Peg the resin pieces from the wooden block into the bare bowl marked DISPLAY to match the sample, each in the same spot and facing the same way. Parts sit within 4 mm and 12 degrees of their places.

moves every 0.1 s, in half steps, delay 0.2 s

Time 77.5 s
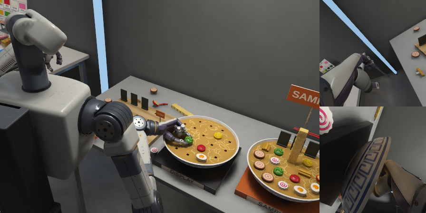C534 R533696478585528456546501589017t513526624i514570625m506545563r490543556l478542551e495708403 L370665580508598519465521409047t515484624i523423625m506422625r490460566l479461559e302664503

hold
R500496500
R500492500
R502488499
R500486500
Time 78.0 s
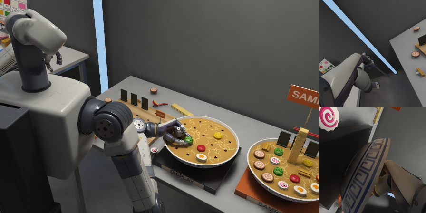C534 R533696478587528460541501591016t514526624i514570625m506545563r490543556l478542551e497707400 L370665580508598519465521409047t515484624i523423625m506422625r490460566l479461559e302664503

R500492500
hold
R500500500
hold
hold
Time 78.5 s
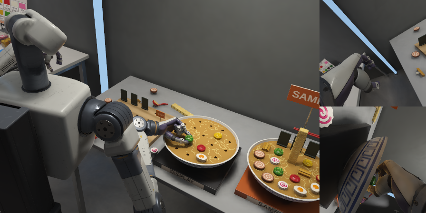C534 R533694478587528460541501591016t514526624i514570625m506545563r490543556l478542551e497707401 L370665580508598519465521409047t515484624i523423625m506422625r490460566l479461559e302664503

R500482500
R505464503500498500500
R533460512498490501500
R566466524497480503500
R588472532497472505500
R596474533497468505500
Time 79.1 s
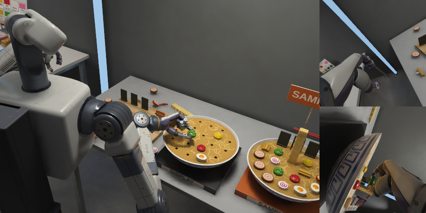C534 R538688480589528464537502593016t514526624i514570625m506545563r490543556l478542551e499707403 L370665580508598519465521409047t515484624i523423625m506422625r490460566l479461559e302664503

R587468525499466506500
R571456512502462509500t504529490
R545446495504462512500
R522436480507462512500
R504432471510462512500
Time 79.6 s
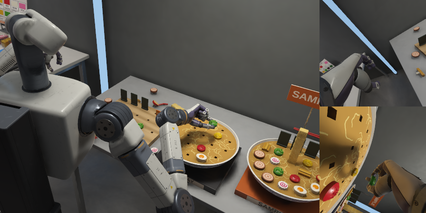C534 R559679487594534491508504600016t514526624i514570625m506545563r490543556l478542551e517694395 L370665580508598519465521409047t515484624i523423625m506422625r490460566l479461559e302664503

R495430465510462512500
R494432464510464512500
R494436464510464512500
R492448468509464511500
R490464472509462508500
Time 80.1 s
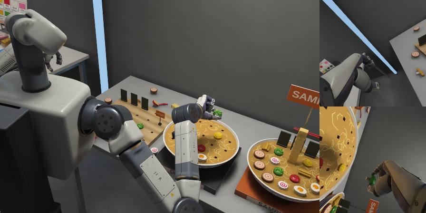C534 R560662480587543525475495597016t515526624i514570625m506545563r490543556l478542551e520680375 L370665580508598519465521409047t515484624i523423625m506422625r490460566l479461559e302664503

R488484479507462505500
R486500486507462502500
R485514491507462499500
R485526494507462496500
R483534495506462495500
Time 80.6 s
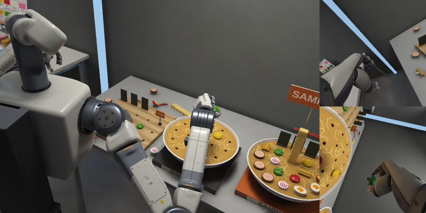C534 R556656475573545552447488584016t515526624i514570625m506545563r490543556l478542551e514672362 L370665580508598519465521409047t515484624i523423625m506422625r490460566l479461559e302664503

R482536497506460495500
R482536500506460495500
R482536500505460493500
R482536500505460493500
R483538498505460493500
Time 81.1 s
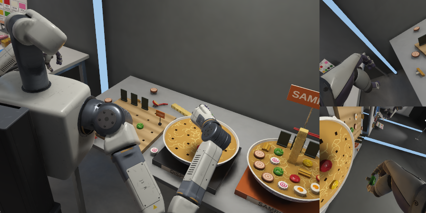C534 R550664475549537579419486557016t515526624i514570625m506545563r490543556l478542551e507678362 L370665580508598519465521409047t515484624i523423625m506422625r490460566l479461559e302664503

R484538500505462493500
R484538500503462495500
R484536500505460496500
R484536500505460496500
R484536500505462493500e528496521
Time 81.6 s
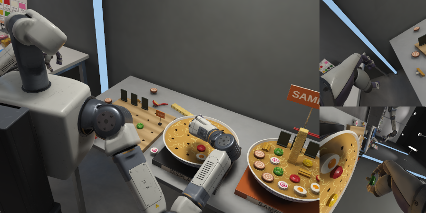C534 R545673475524532592405489528016t515526624i514570625m506545563r490543556l478542551e508684369 L370665580508598519465521409047t515484624i523423625m506422625r490460566l479461559e302664503

R483536501505462493500e530492522
R484536503505462493500e531494526
R484538503503462495500e534494529
R484538503503464495500
R487540503503466495500
